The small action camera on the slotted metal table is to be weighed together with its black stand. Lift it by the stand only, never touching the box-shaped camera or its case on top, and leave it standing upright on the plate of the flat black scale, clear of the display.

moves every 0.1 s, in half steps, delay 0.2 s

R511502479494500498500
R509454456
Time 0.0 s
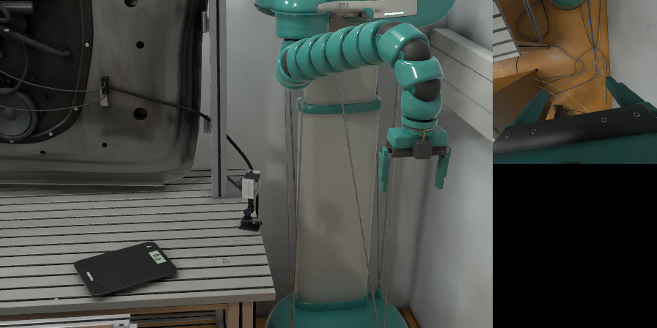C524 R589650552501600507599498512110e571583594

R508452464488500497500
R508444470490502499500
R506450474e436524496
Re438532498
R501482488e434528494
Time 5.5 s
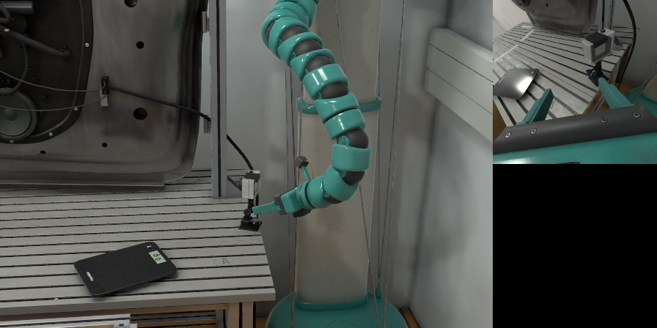C524 R515691618426542553559502581086e561614602

R538540562515480519500
R533528546511486515500
R523518521
R510508503502496502500
hold
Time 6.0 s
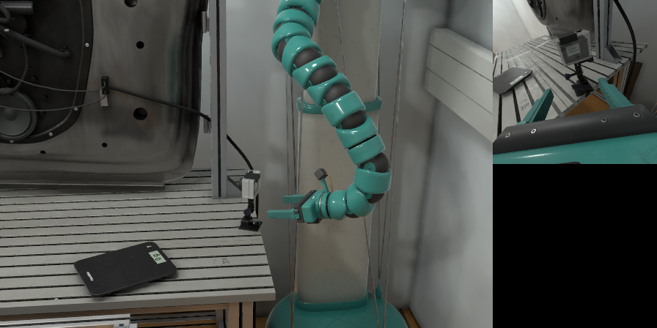C524 R523699633414526545546499589086e572632614

R502506494
hold
hold
hold
R506506492
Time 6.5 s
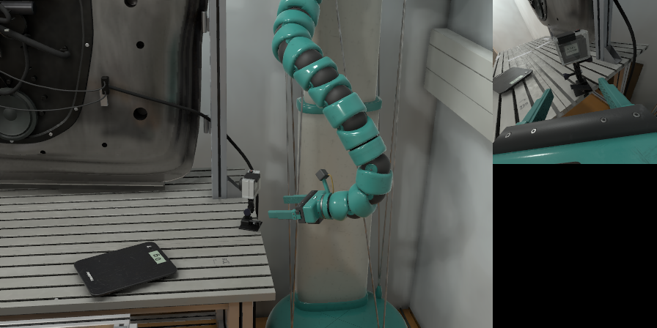C524 R522699633414525545546499589086e573632614

R509510491
hold
hold
hold
R482514505502494502500
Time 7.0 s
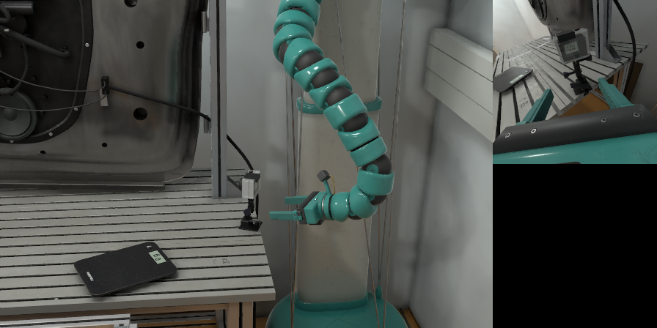C524 R523700633414525545546499589086e573633615

R459524517502488504500
R440530524502482506500
R432530524502480508500
R433526522502480508500
R439520518502482506500
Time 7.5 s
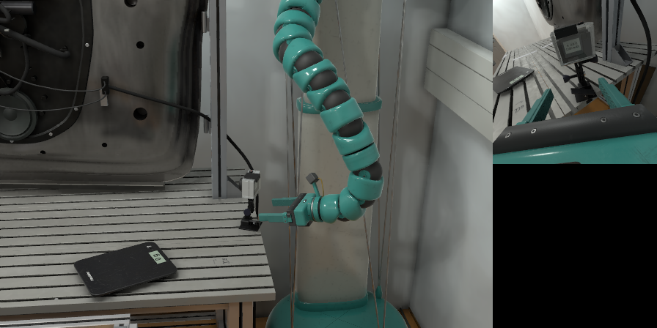C524 R511704638409521536536500593086e569638618

R451514511e442510504
R464510506500494502500e438502504
R480506501
hold
R500502494
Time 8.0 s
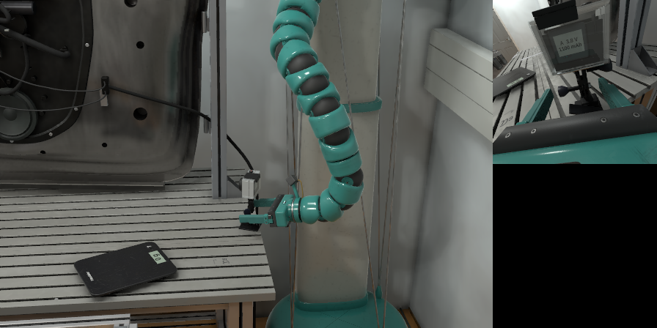C524 R500707642406518528528500596086e562642621

R500502494500500500460
R500502496500500500460
R500502496500500500460
hold
hold
